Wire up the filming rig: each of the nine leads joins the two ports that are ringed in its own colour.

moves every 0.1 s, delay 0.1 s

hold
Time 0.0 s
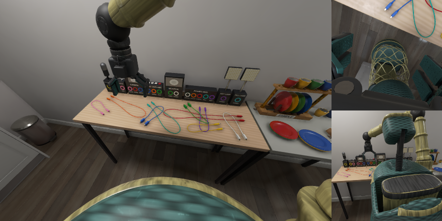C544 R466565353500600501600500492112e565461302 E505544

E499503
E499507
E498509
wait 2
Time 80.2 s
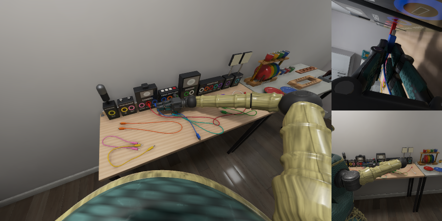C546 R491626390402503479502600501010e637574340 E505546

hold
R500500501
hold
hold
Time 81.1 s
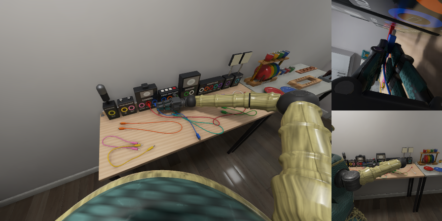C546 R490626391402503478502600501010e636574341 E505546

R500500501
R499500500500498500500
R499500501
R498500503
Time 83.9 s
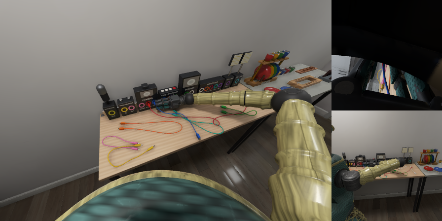C546 R489627395403503476502600501025e632574344 E505546

R502500500
R505499500
R509498500
R511497500
R512493500500500500511
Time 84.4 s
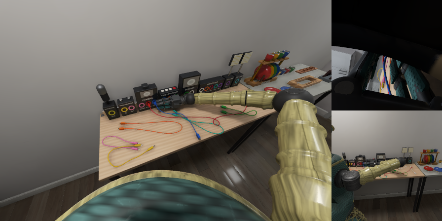C546 R491626396403503475502600501025e633574343 E505546

R513487500
R512479500501500500521
R510471500
R507466499500499499510
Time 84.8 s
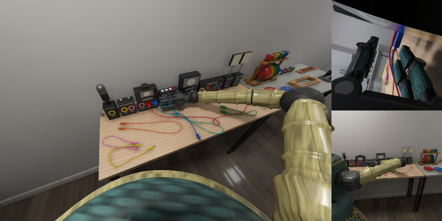C546 R496621396403503476502600501046e637570340 E505546

R506463497500499498500e507476492
R506464495501499496500e507473491
R507468493503497494500
R508473492504494492500
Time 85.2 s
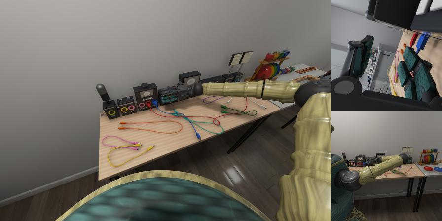C546 R500605394403506475506600502057e641558336 E505546

R509482490505491489500
R511488489507488487500
R514493489509484485500
R514496489510480484500
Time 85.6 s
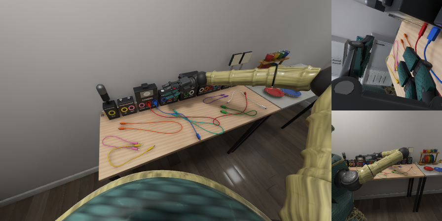C546 R504596391409523465520597512057e639542334 E505546

R513498489512477484500
R513499489514474485500
R514498489516473486500
R514498489517473488500
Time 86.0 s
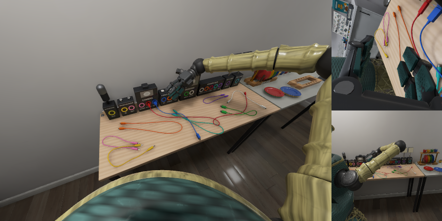C546 R511595386432549445533587537057e629526336 E505546

R513499488517473490500
R512499488518473492500
R512499488520473494500e490478493
R513499487520474496500e497481490
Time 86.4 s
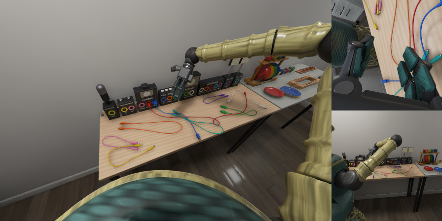C546 R517594381464573441523568570057e620514335 E505546

R513499487520474498500e502482487
R513499487520473500500e508484484
R513499487520474502500e515489482
R513499487519474504500
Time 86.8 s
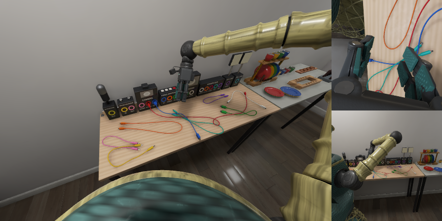C546 R523594376488589457492542590057e621507330 E505546

R513499487517474506500
R513500487515474507500
R513499487512474508500
R513499487509474507500e528515485
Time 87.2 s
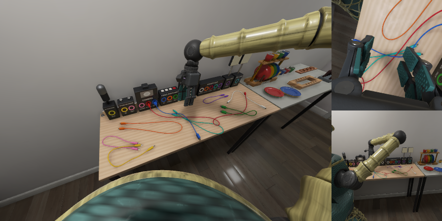C546 R529594370492597479453516587057e632506321 E505546

R512500488506473506500e524517489
R511501488504473504500e519515492
R511500488502473502500e515513494
R511500487501472501500
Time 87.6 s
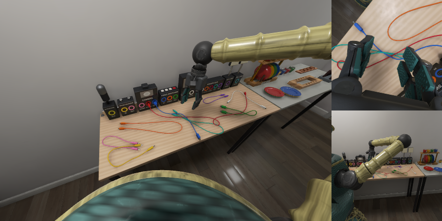C546 R534594364491598486421502562057e642512315 E505546

R510500487500472501500
R510502487499472500500
R510505487500473500500e507510499
R509511487500474500500e508513501
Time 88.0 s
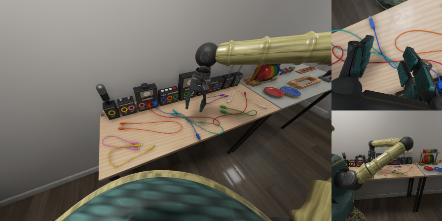C546 R539594359496598483403500523057e646516314 E505546

R510518486500476500500e507514501
R510525487500479499500e507515502
R508532488500482499500
R507538490500486500500
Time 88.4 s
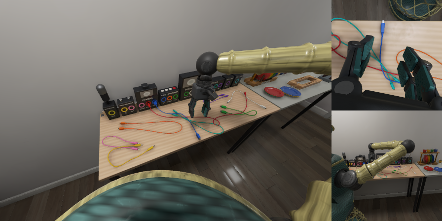C546 R544601353502599483401500487057e650522314 E505546

R506541492499491500500
R504538494500494500500e503519507
R503533496500497500500e502518507
R501526498e501513506
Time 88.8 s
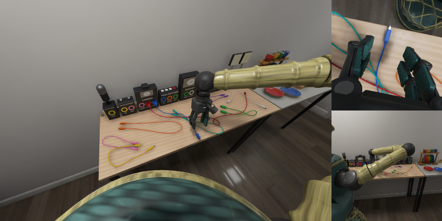C546 R546618349505598483404500471057e651530317 E505546

R500517499
R500511499
R500505499
R500502500
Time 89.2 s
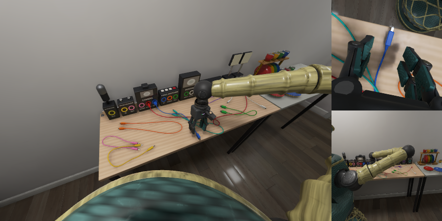C546 R547627349506598483405500470057e651534319 E505546

hold
hold
hold
R500502499500499500460
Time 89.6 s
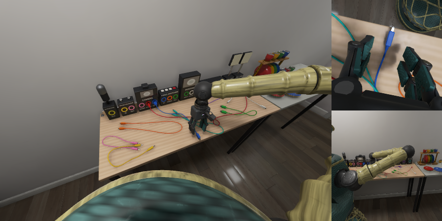C546 R547628349505598483405500470057e651534319 E505546

R500505499500500500460
R500508498500500500463
R500511498
R500512498
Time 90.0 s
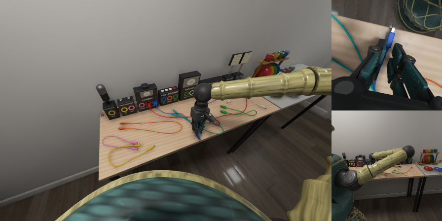C546 R547630348505598483405500470015e651535319 E505546

R501511498500501500500
R500509498
R500506499e501506501
R500503499
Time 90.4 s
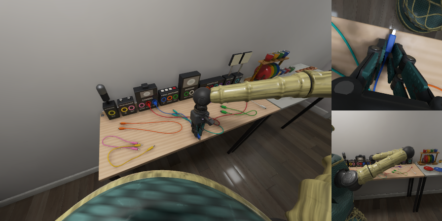C546 R547635347505598483404500470015e651537320 E505546

hold
hold
R499500500500500500485
hold
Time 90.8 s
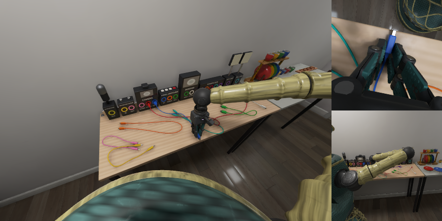C546 R548635347505598483404500471015e652538320 E505546

hold
hold
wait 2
R500498500
R500497500
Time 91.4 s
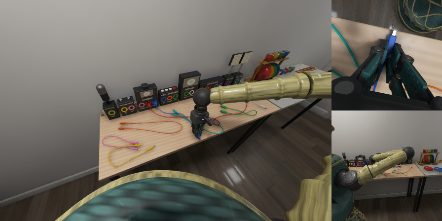C546 R547635347505598483404500471010e652538320 E505546

R500493500
R499487500
R498478501
R497471502500501500500e500488494
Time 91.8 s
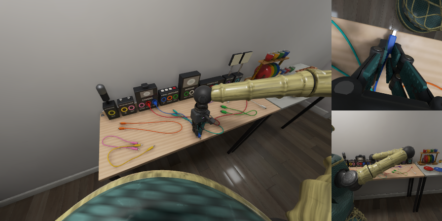C546 R547631347505598483404500470010e652536319 E505546

R496464504500504500500e500486493
R494459507500507500500e497482494
R492460510500510499500e494482497
R489462513500515499500e492481498
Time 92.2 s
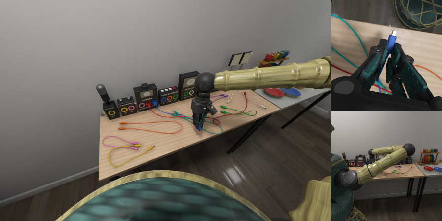C546 R545615350504599484402500478010e652530316 E505546

R488469516499521500500
R487477517499525500500
R487486518500530500500
R487492518500533500500e494491502
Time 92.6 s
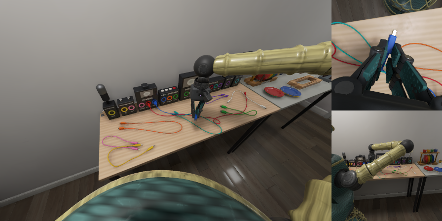C546 R540603357499598482401501512010e648522316 E505546

R487496517500534500500e493493504
R486499517500534499500e491490504
R486500517499534498500e487488505
R485500516498535497500e483486507
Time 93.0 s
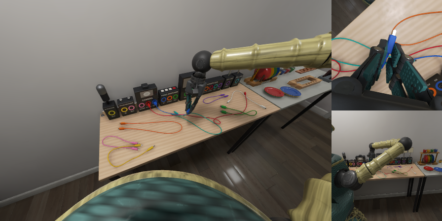C546 R534601365491598485420502559010e643517318 E505546

R484499517496535496500e479484510
R484499517492534495500e474485514
R483500517488533494500e471490518
R483501518485533494500e471496521
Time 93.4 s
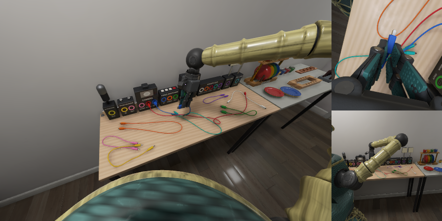C546 R528601372489597481461514591010e634511323 E505546

R483501518482533495500e474502522
R482500519479532498500
R482501519477532501500
R483501519477533504500
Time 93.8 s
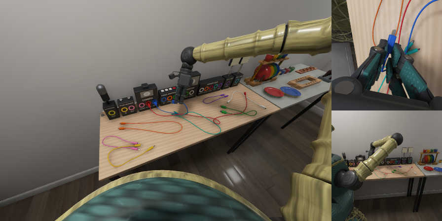C546 R520602380480589460509542590010e623512332 E505546

R484501517478532507500
R485501515479533510500e516531506
R487502513480532513500e527535499
R490502510482531515500e534536493
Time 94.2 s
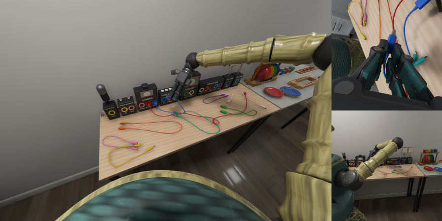C546 R513602387448570451541571558010e623522337 E505546

R492503507484530518500
R494505504486528519500
R496510502488523520500
R498515501490518520500
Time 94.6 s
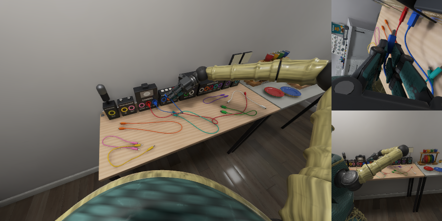C546 R509604391416542466537591521010e638538333 E505546

R499522501492514519500
R499526502494509517500
R499529503496505514500
R498530505497503511500
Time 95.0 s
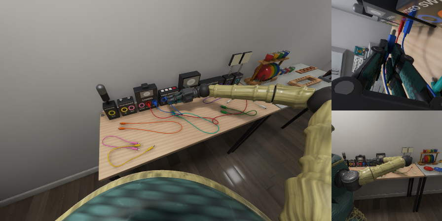C546 R508614392403514479514599504010e648562330 E505546

R497526507498501508500
R496520508499500505500
R495513507
R495508506
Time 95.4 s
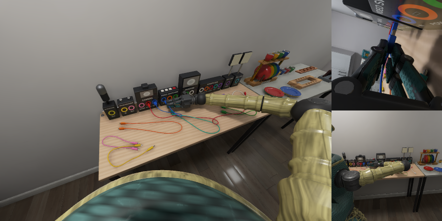C546 R507625395402503480503600501010e647577332 E505546

R497503505
R498502504
hold
hold
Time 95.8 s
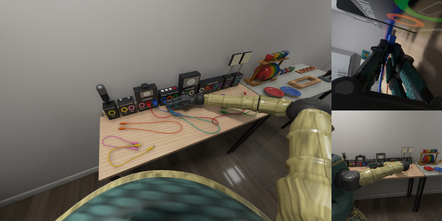C546 R506627397402504480503600501010e645579334 E505546

hold
R500499500
hold
R499500501
hold
R498499502
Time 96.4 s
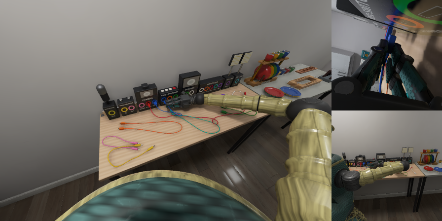C546 R506626397402504480503600501010e645579334 E505546

R498499503
R498500504
R498500505
R498500506500500501500
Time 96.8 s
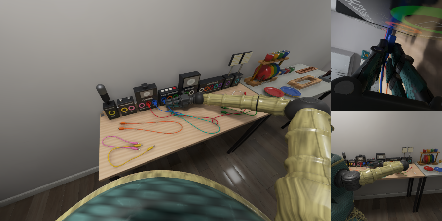C546 R505626399402504480503600501010e644579335 E505546

R497499506
R496499507
R496499509
R496499509
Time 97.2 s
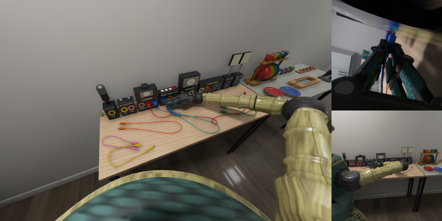C545 R505627401402503479503600501010e642579336 E505546

R496499509
hold
R496499507
R497499506
R497499505
R497499504
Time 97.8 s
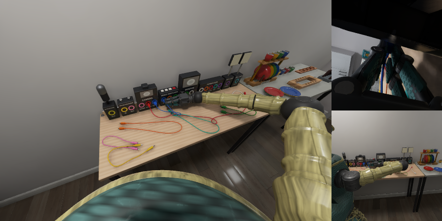C545 R504627402402503478503600501010e641579337 E505546

R498499503
hold
R498499502
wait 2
R499499502500501500515
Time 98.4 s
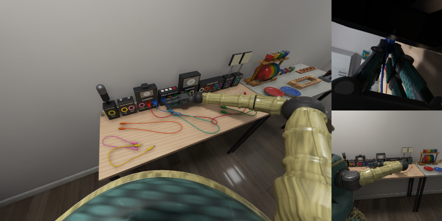C546 R504627401402503479503600501010e641579337 E505546

hold
hold
hold
R500500499
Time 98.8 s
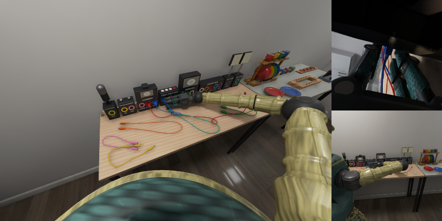C546 R504626402402503480503600501025e642579336 E505546

R501500499
R503500500
R504499500
R507498500
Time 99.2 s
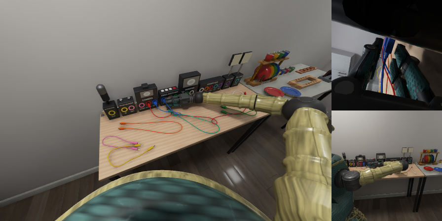C546 R505626402402503480503600501025e642579336 E505546

R511497500
R513493500500500500511e508498493
R513487500e509495492
R511479499501500499519
